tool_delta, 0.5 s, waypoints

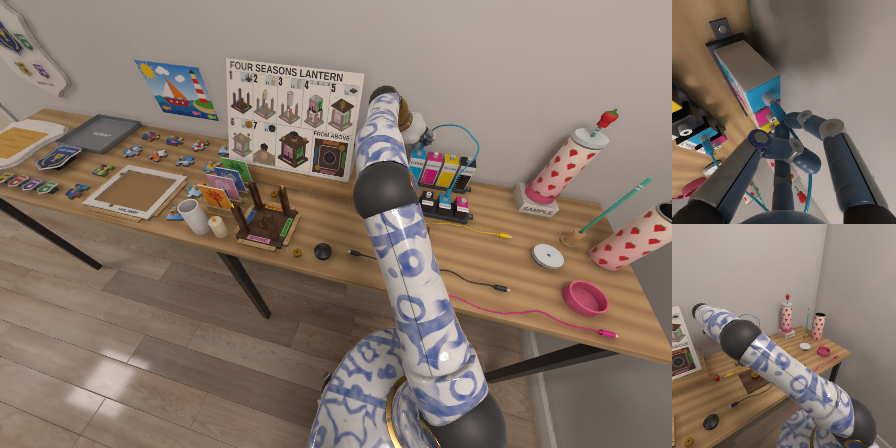R 269 468 684, 62 68 39, 54 -73 43, 15, tips 0 29 102, 8 5 145, -8 2 143. Base. Camera 629, 0 79 61, 100 0 0

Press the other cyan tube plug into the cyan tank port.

R503482512501500500489t500500500i490495494m513493491 B500500500
